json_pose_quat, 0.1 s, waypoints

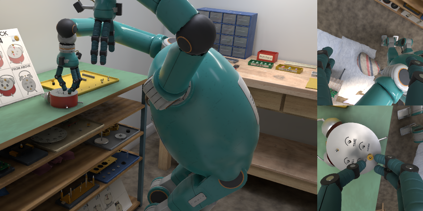R 490 -21 82, 0 0 -100, -96 27 -1, 14, tips 0 -16 146, 12 15 147, -12 14 147. L 249 362 327, 0 0 -100, 0 -100 0, 126, tips 0 75 145, 12 -74 147, -12 -74 147. Base. Camera 14 1334 559, 8 -93 -36, -99 -11 6
{"right": {"position": [0.490, -0.021, 0.082], "rotation": [0.000, -0.605, 0.796, -0.003], "gripper": 0.014, "thumb": [0.000, -0.016, 0.146], "index": [0.012, 0.015, 0.147], "middle": [-0.012, 0.014, 0.147]}, "left": {"position": [0.249, 0.362, 0.327], "rotation": [0.000, 1.000, 0.000, 0.000], "gripper": 0.126, "thumb": [0.000, 0.075, 0.145], "index": [0.012, -0.074, 0.147], "middle": [-0.012, -0.074, 0.147]}, "base": [0.000, 0.000, 0.000]}

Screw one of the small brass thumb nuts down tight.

{"right": {"position": [0.486, -0.019, 0.082], "rotation": [0.001, -0.746, 0.666, -0.003], "middle": [-0.012, 0.015, 0.147]}, "left": {"position": [0.248, 0.362, 0.328]}}
